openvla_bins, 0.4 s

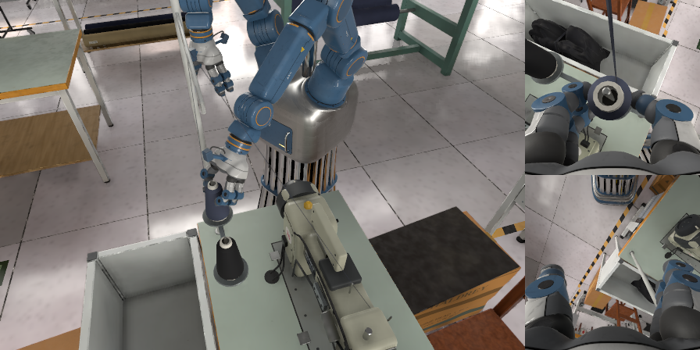R -154 -275 982, 3 71 70, 72 47 -51, 115, tips 0 -72 116, 15 70 117, -15 70 117. L -113 41 851, -42 87 24, -69 -48 54, 41, tips 0 32 115, 16 -31 118, -15 -31 118. Camera 1722, -3 -71 -70

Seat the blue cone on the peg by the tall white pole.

128 128 128 128 128 128 255 128 128 128 128 128 128 128 128 128 134 119 128 128 126 130 182 128 145 128 127 111 128 128 112 128
